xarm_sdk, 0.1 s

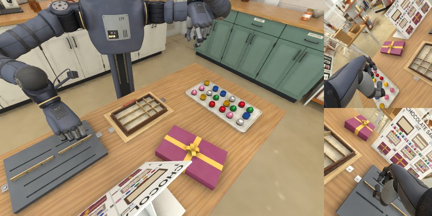R 586 -225 48, -1 0 -100, 87 50 0, 3, tips 18 34 107, 19 59 108, 7 44 74, -10 40 66, -21 39 60. L 452 246 264, 0 0 -100, -100 0 0, 22, tips 16 -21 106, 17 -73 108, 6 -44 74, -10 -40 66, -22 -39 60. Base. Camera 966 -67 515, -64 26 -72, 33 94 4
right.set_servo_cartesian([586.4, -224.6, 47.6, -179.9, -0.4, 119.9])
right.set_gripper_position(22)
right.move_thumb(17.8, 34.2, 106.7)
right.move_index(18.5, 59.5, 107.7)
right.move_middle(6.6, 43.9, 74.2)
right.move_ring(-9.6, 40.3, 65.9)
right.move_little(-21.4, 39.4, 59.5)
left.set_servo_cartesian([451.9, 245.7, 263.9, 179.9, 0.0, -90.0])
left.set_gripper_position(198)
left.move_thumb(16.4, -20.8, 105.9)
left.move_index(16.5, -72.6, 107.6)
left.move_middle(6.2, -43.7, 74.2)
left.move_ring(-9.8, -40.2, 66.3)
left.move_little(-21.5, -38.9, 59.8)
base.move(0.0, 0.0, 0.0)

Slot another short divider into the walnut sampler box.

right.set_servo_cartesian([594.2, -245.4, 30.4, -180.2, 0.0, 113.4])
right.set_gripper_position(21)
right.move_thumb(17.8, 34.3, 106.7)
right.move_index(18.5, 59.4, 107.6)
right.move_middle(6.6, 44.0, 74.3)
right.move_ring(-9.6, 39.6, 65.8)
right.move_little(-20.8, 39.5, 58.9)
left.set_servo_cartesian([452.0, 245.7, 263.9, 179.9, 0.0, -90.0])
left.set_gripper_position(200)
left.move_thumb(16.3, -20.6, 105.9)
left.move_index(15.6, -72.7, 107.6)
left.move_middle(6.9, -43.7, 74.5)
left.move_ring(-9.9, -40.1, 66.8)
left.move_little(-21.3, -39.0, 59.8)
base.move(-0.2, 0.0, 0.0)
